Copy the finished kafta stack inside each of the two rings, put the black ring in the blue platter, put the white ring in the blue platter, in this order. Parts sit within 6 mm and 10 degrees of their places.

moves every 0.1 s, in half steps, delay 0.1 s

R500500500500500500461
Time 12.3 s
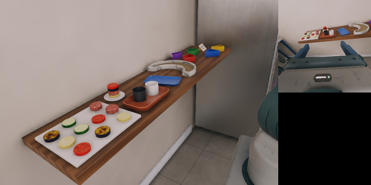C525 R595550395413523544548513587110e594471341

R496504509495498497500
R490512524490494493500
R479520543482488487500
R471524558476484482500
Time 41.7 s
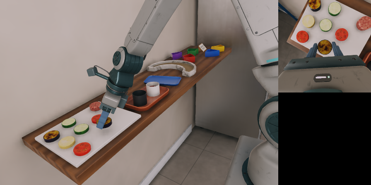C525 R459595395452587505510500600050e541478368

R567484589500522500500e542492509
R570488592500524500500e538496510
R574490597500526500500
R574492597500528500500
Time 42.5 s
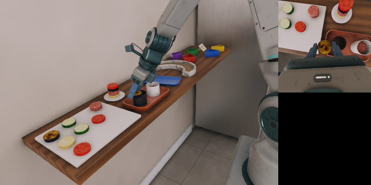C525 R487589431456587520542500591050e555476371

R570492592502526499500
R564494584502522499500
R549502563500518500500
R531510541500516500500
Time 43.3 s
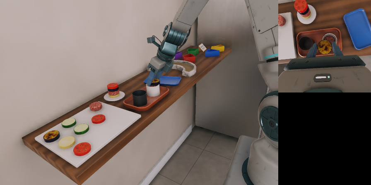C525 R505589455462587531563500577050e557479377

hold
R496502516
R493504533e495514526
R491508540e494518531
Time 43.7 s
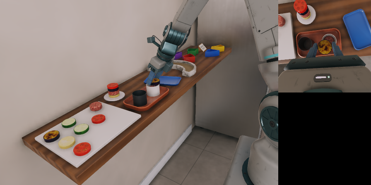C525 R505589456462587531563500577050e557479378

R492512536e494518529
R495516520e496516522
R496518509e499512517
R501514502500502500500e500506508
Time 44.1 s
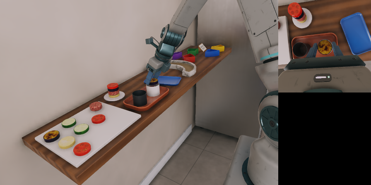C525 R504592462462587531563500578050e556483384

R500506500500502500509
hold
hold
hold
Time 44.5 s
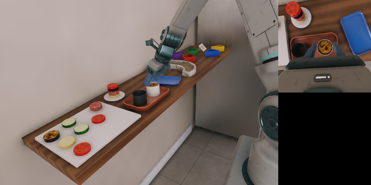C525 R504593462463587531564500577059e556484385

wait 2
R493488492500498500505
R482476480500494500500
R459476460500490500500
R437488441500486500500
R420498425500482500500
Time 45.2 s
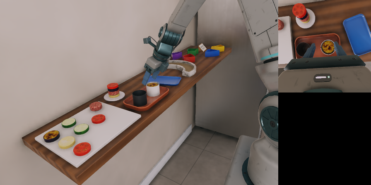C525 R500590459461587530561500579064e555482381

R414498419500478500500
R414498417501478502500
R414500417501476502500
R413500415500476500500
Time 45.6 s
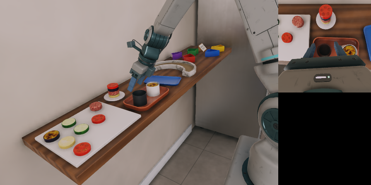C525 R483589443457587524550500587064e549480376

R413500415500476500500e471500487
R413500415500476500500
R416500418501476502500
R422506425501478502500
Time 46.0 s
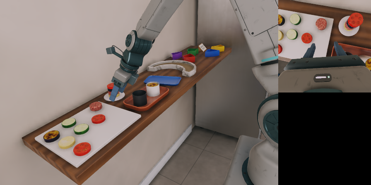C525 R466589427454587517534500594064e543480373

R434514436500480500500
R454526457498484501500
R472532475498486501500
R491524490
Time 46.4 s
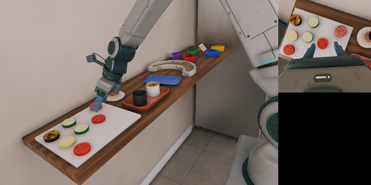C525 R452592414452587511521500598064e536482373

R498510499501496502500
hold
hold
hold
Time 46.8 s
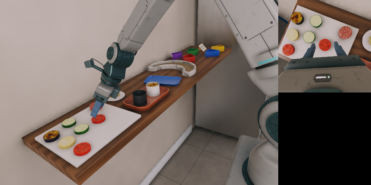C525 R451595413450586509517500599064e536484376

R494512500
R490524501
R488534503
R490532503
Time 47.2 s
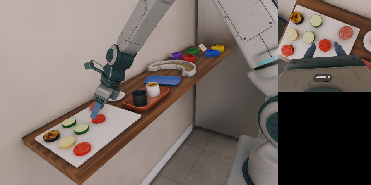C525 R450597413450586508517500599064e534485377

R496526501
R498520501
R501512502
hold
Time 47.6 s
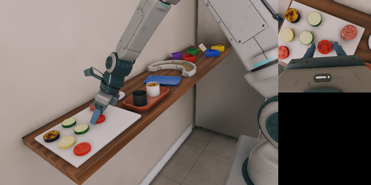C525 R449603413450586508517500599064e532488380

hold
R499500498499500498485
hold
hold
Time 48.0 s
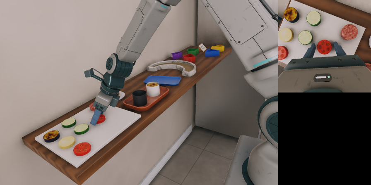C525 R449604413451587508517500599051e531488380

hold
hold
hold
R502482501
R505464503
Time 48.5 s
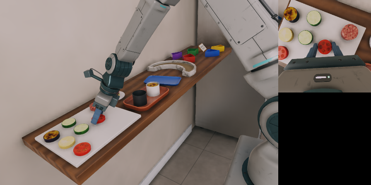C525 R448604413451587508517500599050e531488380

R511450509501502502500
R521450515500504500500
R537454529500510500500
R550460538500514500500
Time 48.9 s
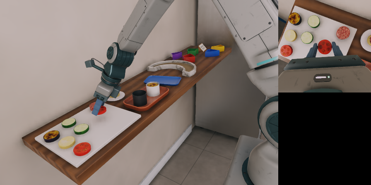C525 R451594415451587509519500598050e535484376

R566472548500518500500e544482494
R575484557500520500500
R585492563500522500500
R588498566500524500500
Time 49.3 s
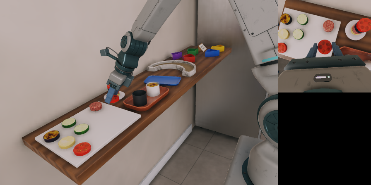C525 R465589425452587516532500595050e543480374

R592500567500524500500
R593502569500524500500
R593502569500524500500
R590502568499524498500
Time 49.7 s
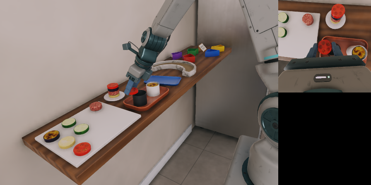C525 R483589438455586523547500588050e551479375

R588500566499522498500
R582500562500520500500e533502513
R568500549502518499500e529504513
R550500536502514499500e517502508
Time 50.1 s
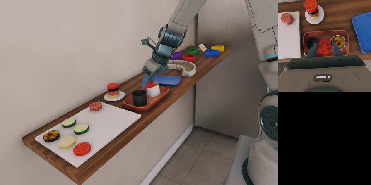C525 R501589451460587529560501580050e557479377

R524500518500508500500
R508500506
hold
hold
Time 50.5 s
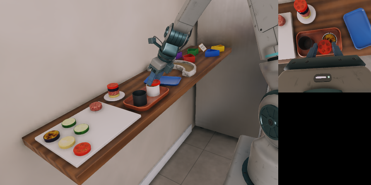C525 R506589454461587531564500577050e559479378

hold
hold
R496502516
R492504531
R491508540
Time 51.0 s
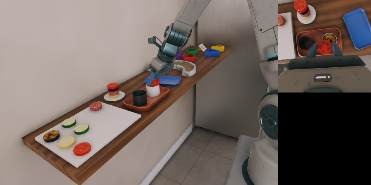C525 R505589455461587532564500577050e559479379

R491510534
R496512522
R496516509
R499512502
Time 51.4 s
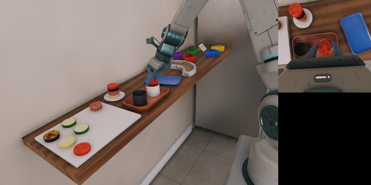C525 R504591462461587531563500577050e557483384

R500506500500500500510
hold
hold
hold
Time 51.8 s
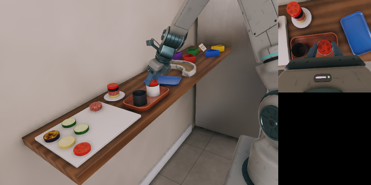C525 R504593462461587531563500577050e557484385

hold
hold
hold
hold
R496482495500500500508
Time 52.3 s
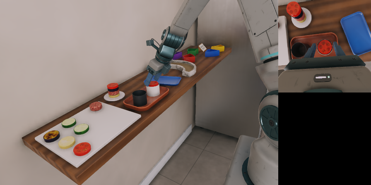C525 R504593462461587531563500577060e557484385

R488466487500498500500
R469460465502494499500
R451472445500488500500
R435488427500484500500
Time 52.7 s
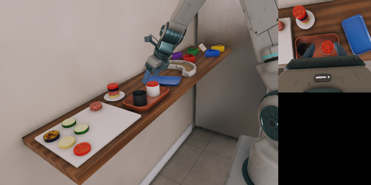C525 R501588459461587531562500578068e556481381

R426502415500480500500
R420508411500478500500
R420508409500476500500
R420508409500476500500e479498485
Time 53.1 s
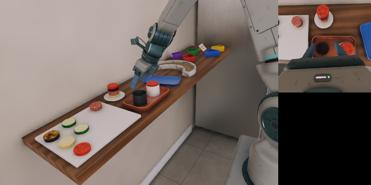C525 R487587444457587526552500586068e552478375

R420508409500474500500e478500490
R420510409500474500500e474502491
R420508411500474500500
R420508409498474501500
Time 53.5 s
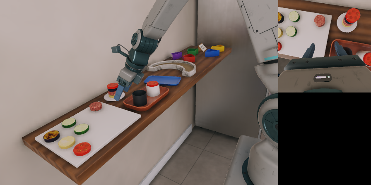C525 R471589426454587518536500593068e547478372

R422508410498472501500
R422510410500472500500
R420508409500474500500
R419508407500476500500
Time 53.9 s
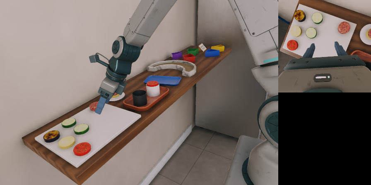C525 R455591408451587509518500598068e539479370

R422508410500476500500
R426508415500478500500
R431508420500480500500e455518490
R447512438498484501500e465518502
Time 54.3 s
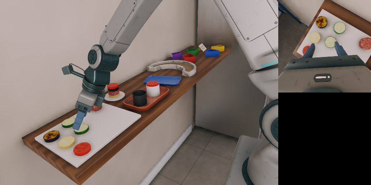C525 R438592390451587501501500600068e529482366

R466516462498486501500
R485514484
R494506493501496502500
hold
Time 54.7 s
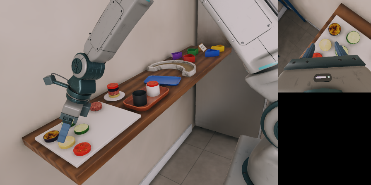C525 R430595381451587496492500600068e523485366

hold
hold
R497510503
R493522504
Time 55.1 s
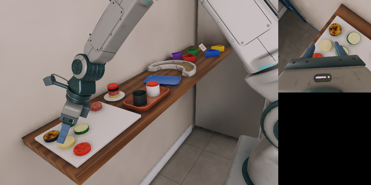C525 R430595381450587496491500600068e523485367

R490532503
R492532502
R498528501
R498520501
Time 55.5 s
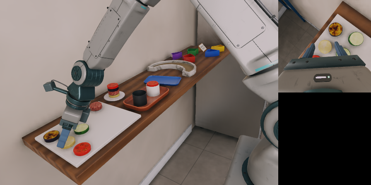C525 R429600381450587495491500600068e520488369

R500512500
hold
hold
R500498500500500500482
